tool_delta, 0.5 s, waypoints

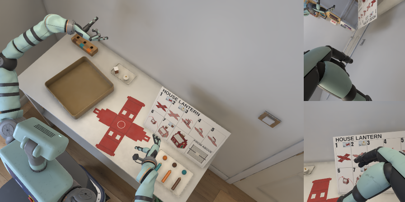R 59 1243 365, -45 63 63, 82 1 57, 81, tips 13 -10 103, 18 89 104, 3 90 105. L -156 1011 817, 87 -6 48, -48 -31 82, 61, tips 13 11 103, 13 -89 104, 5 -36 63. Base. Camera 1549, 6 91 42, 100 -7 0

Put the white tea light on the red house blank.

R500500500500500500500 L758382549552536623501t500500500i501500500m500500500 B500500500
